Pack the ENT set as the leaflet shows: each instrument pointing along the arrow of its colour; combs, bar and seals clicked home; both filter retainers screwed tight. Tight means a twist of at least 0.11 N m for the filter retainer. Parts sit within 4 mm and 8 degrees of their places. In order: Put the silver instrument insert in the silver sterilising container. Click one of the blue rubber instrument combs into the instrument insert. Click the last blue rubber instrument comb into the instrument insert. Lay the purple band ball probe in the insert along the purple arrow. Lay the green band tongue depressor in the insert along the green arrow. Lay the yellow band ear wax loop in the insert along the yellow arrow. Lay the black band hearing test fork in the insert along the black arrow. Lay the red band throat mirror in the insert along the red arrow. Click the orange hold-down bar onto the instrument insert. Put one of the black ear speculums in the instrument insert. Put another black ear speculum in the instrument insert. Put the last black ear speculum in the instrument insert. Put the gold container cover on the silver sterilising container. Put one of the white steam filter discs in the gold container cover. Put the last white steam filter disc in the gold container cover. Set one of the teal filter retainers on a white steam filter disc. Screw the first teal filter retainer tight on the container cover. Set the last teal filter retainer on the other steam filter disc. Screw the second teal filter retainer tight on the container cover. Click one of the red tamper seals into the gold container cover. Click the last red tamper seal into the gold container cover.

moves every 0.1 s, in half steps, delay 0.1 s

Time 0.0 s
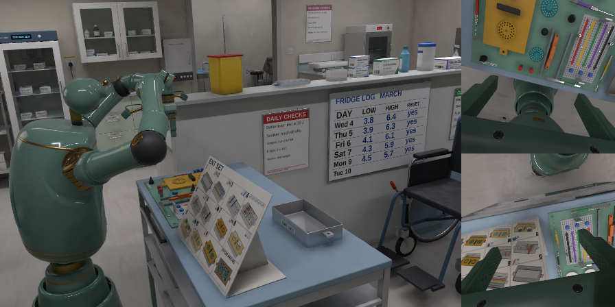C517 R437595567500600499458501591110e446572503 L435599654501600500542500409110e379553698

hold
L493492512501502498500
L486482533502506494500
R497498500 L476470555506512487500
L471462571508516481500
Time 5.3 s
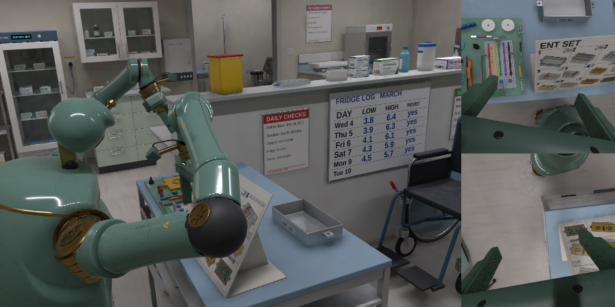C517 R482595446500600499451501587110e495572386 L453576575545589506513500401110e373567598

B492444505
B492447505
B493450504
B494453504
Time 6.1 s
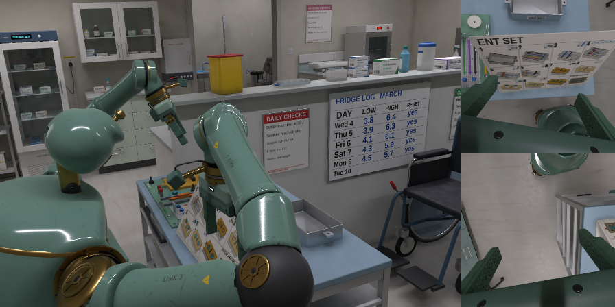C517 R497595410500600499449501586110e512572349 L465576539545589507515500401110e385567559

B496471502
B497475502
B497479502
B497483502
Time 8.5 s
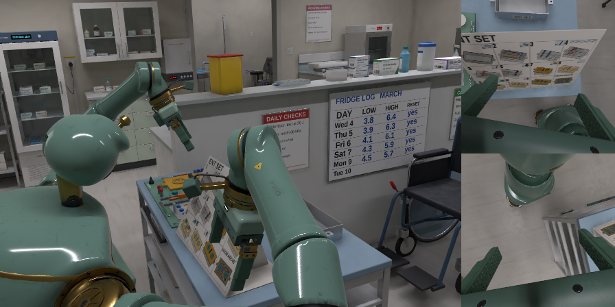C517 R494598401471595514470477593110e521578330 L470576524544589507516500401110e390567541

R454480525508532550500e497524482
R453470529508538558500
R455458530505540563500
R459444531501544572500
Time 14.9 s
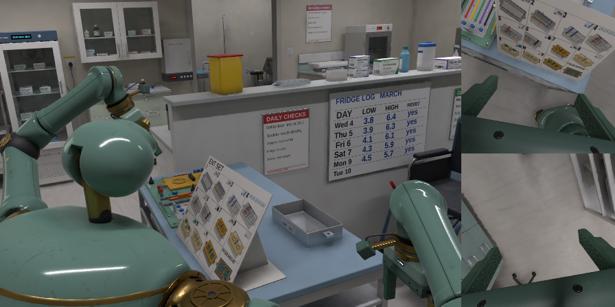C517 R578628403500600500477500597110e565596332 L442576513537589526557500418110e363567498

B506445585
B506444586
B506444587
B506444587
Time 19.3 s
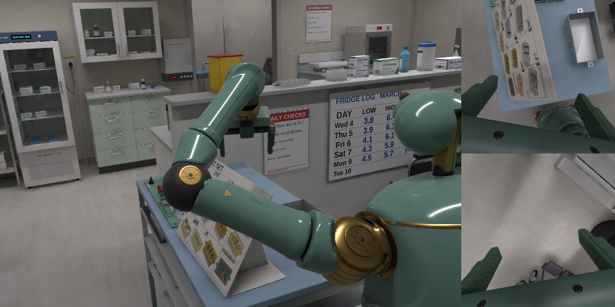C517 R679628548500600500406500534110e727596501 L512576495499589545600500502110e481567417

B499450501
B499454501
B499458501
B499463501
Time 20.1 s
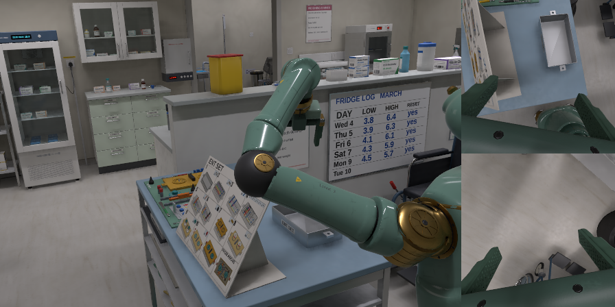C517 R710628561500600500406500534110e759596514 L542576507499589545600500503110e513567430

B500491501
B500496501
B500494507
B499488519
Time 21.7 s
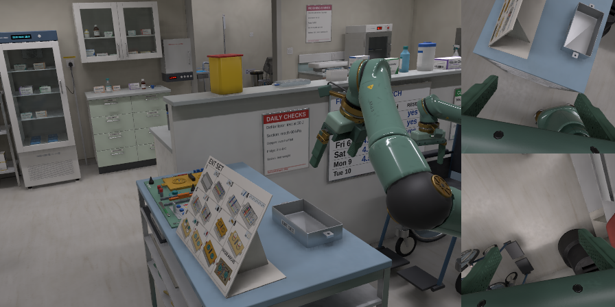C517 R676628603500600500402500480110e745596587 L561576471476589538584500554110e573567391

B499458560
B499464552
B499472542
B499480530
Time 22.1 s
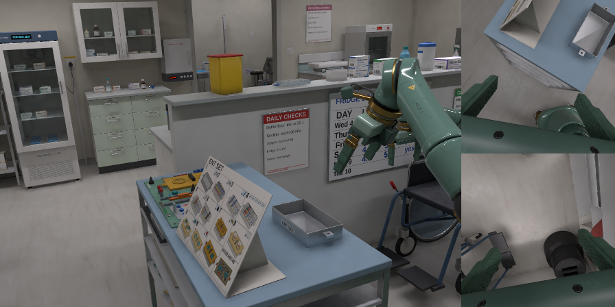C517 R661628611500600500407500464110e731596608 L569576461470589533574500567110e596567385

B500488518
hold
hold
hold
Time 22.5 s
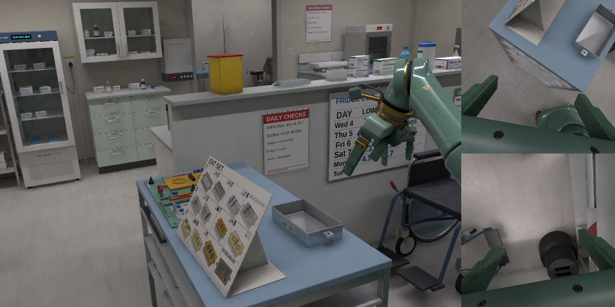C517 R657628613500600500408500460110e725596614 L572576459468589532571500571110e604567384

hold
hold
hold
hold
hold
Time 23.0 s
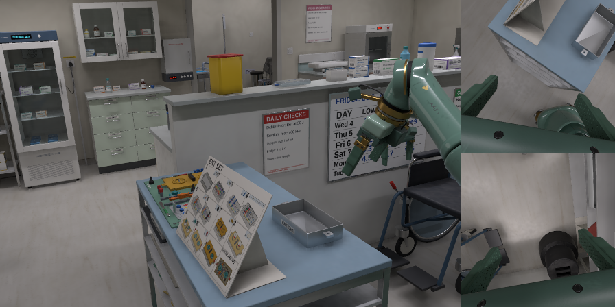C517 R657628612500600500408500460110e725596614 L572576459468589532571500571110e604567384

hold
B500498502
B501494506
B502488512
B502482517
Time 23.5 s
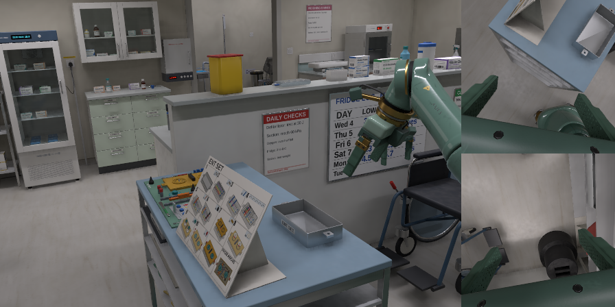C517 R656628613500600500409500459110e725596615 L572576458468589532570500571110e605567384

B503477523
B504472528
B505467533
B505462538
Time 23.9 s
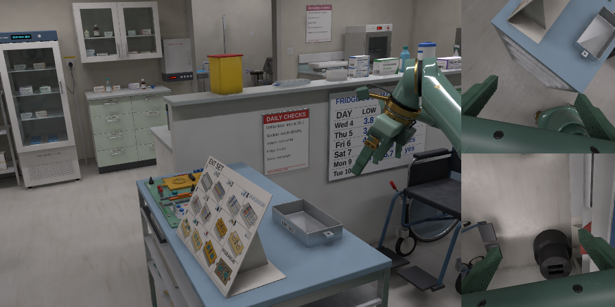C517 R648628619500600500412500453110e718596625 L576576459466589529565500576110e613567387

B506458543
B508453548
B509449552
B509446555
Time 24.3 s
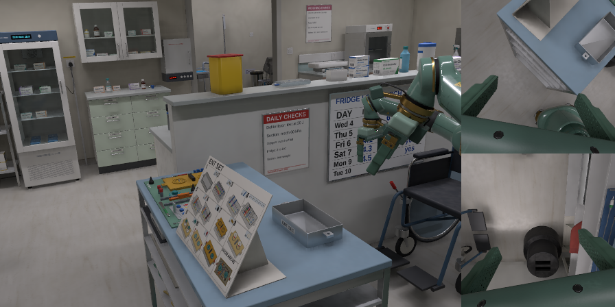C517 R634628628500600500419500442110e703596642 L583576460462589525554500584110e628567393

B509442558
B510439561
B511436564
B512435566
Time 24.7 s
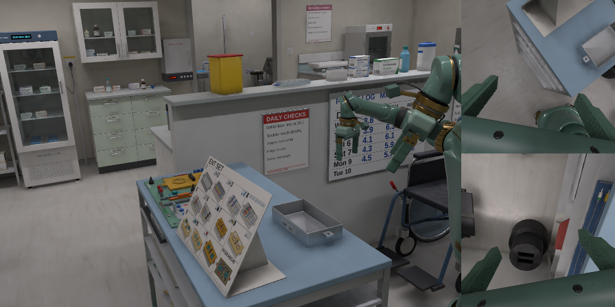C517 R614628638500600500430500429110e680596662 L592576463458589518539500592110e648567404

B512432569
B512431570
B512430570
B513430571
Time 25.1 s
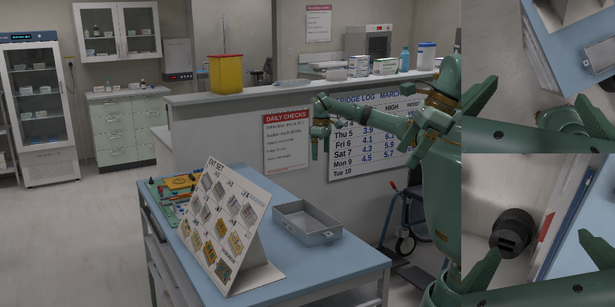C517 R588628644500600500446500416110e648596681 L602576469456589509520500598110e668567421

B513430571
B513430571
B512430570
B512432569
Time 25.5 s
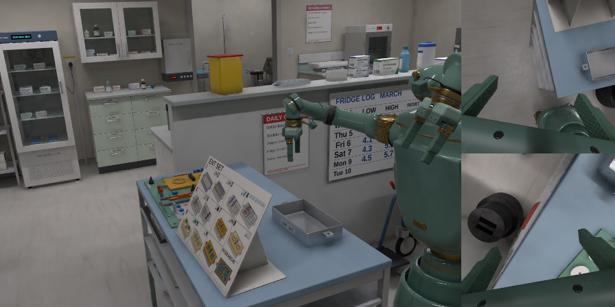C517 R560628644500600500464500407110e612596693 L610576476455589500499500600110e685567443

B512434567
B512435565
B511438562
B510441560
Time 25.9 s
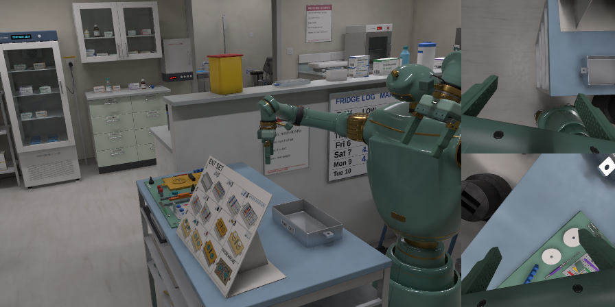C517 R535628640500600500483500402110e576596698 L616576484456589491480500598110e696567467

B509445556
B508448552
B508452549
B507456545
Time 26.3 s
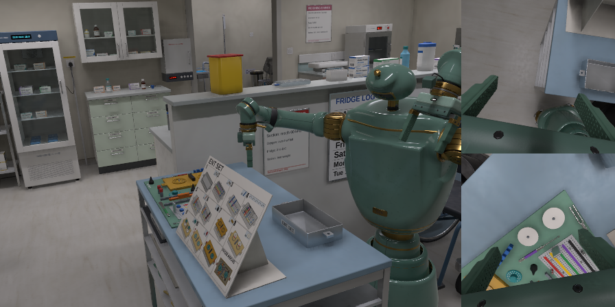C517 R515628633500600500499500400110e545596697 L621576492458589484465500594110e702567489

B506460540
B505465535
B504470530
B503475525
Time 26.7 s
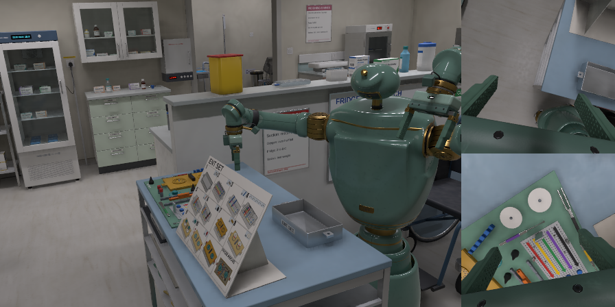C517 R502628626500600500510500401110e524596692 L623576498460589479454500589110e704567504

B503481519
B502487513
B501492508
hold
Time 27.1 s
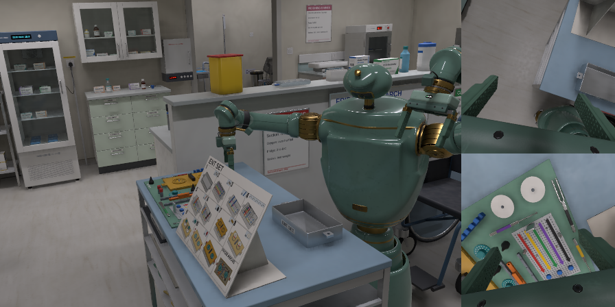C517 R496628622500600500515500401110e513596689 L623576501461589477450500587110e704567512

hold
hold
hold
hold
R483492515500490497460
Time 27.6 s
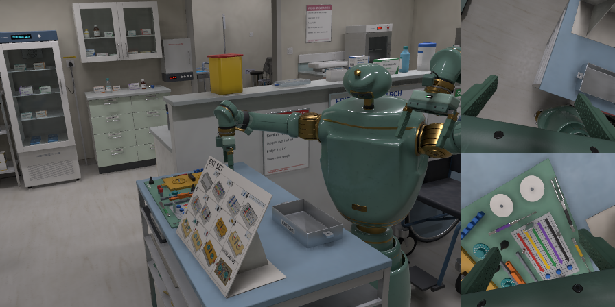C517 R496628622500600500515500401110e512596689 L623576501461589477450500586110e704567513

R469492526500478497460
R466522529499464494460
R474562523501460493470
R486596514501472496500
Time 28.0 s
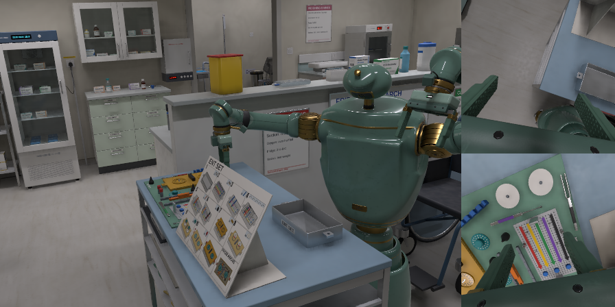C517 R491629626502600500530499405061e513597691 L623576501461589477450500586110e704567513

R495612506
R500600503
R502572501
R503538500
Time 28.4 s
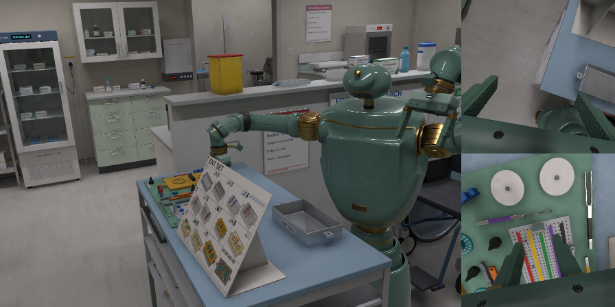C517 R489650628504600501541499409040e515599694 L623576501461589477450500586110e704567513

R503512500
hold
hold
R500518500
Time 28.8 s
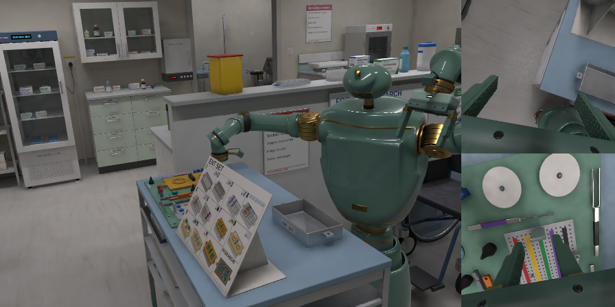C517 R490655628504600500541499409040e515599694 L623576501461589477450500586110e704567513

R500536500
R500542500
R500536500
R500528500
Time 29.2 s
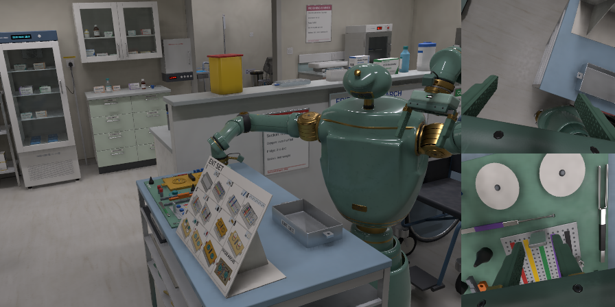C517 R489661627504600500541499409040e515600694 L623576501461589477450500586110e704567513

R502520501
R502514501
R502510501
hold
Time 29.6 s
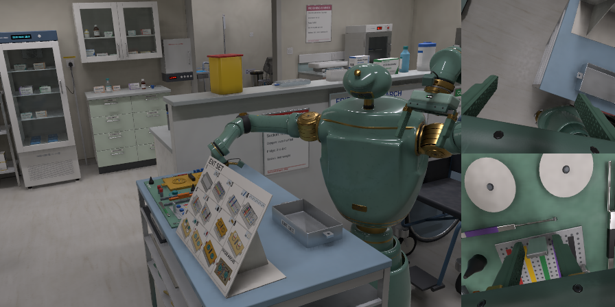C517 R489666627504600500541499409040e515601694 L623576501461589477450500586110e704567513

R500500500502500501500
hold
R500500500500500500460
hold
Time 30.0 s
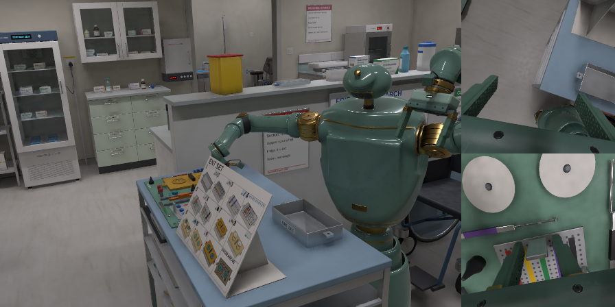C517 R489667627504600501541499409040e514601693 L623576501461589477450500586110e704567513

hold
hold
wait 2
R502480501
R502456501
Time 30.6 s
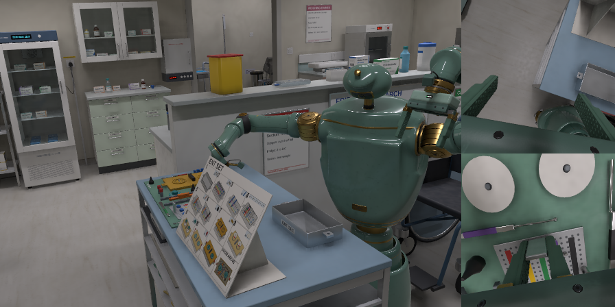C517 R489666627504600501541499409024e515601693 L623576501461589477450500586110e704567513

R498428499
R503414500499496502500
R520420511497482503500
R538438523497468503500
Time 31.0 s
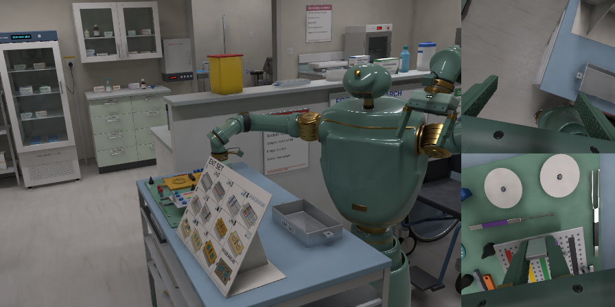C517 R490652628505600501543499410024e515600694 L623576501461589477450500586110e704567513

R549460532499458502500
R550476533500452500500
R549488529500448500500
R545492524499446502500e523496532
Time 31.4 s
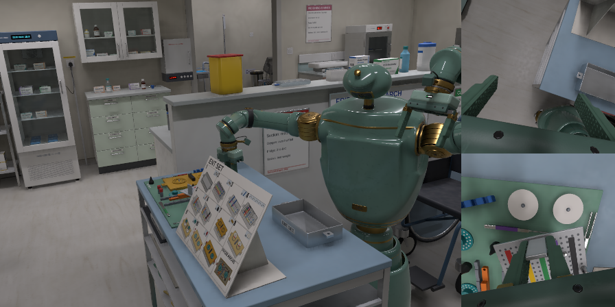C517 R500645634504600502569499428024e520596701 L623576501461589477450500586110e704567513

R543494520499446502500e521500528
R543494514499446502500e518500522
R542496508497446500500e515500517
R543498501497446500500
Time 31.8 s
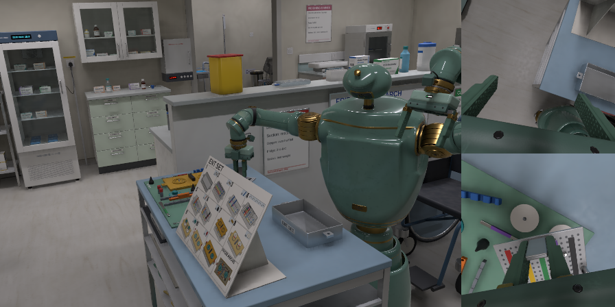C517 R509645638502600503592500461024e524596706 L623576501461589477450500586110e704567513

R539498490497446500500
R534498481498446499500
R527496470498446499500
R522496464497446500500
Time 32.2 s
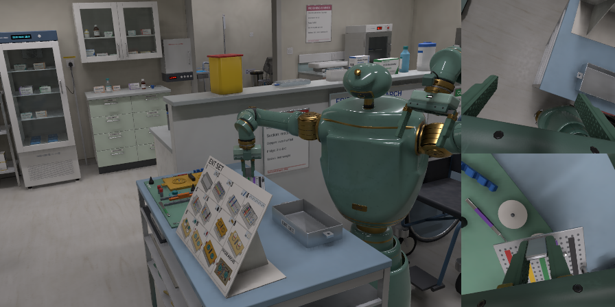C517 R517645635501600503600499501024e524596706 L623576501461589477450500586110e704567513

R516496459497446500500
R511498455497446500500
R509498448496448499500
R508498442496450499500
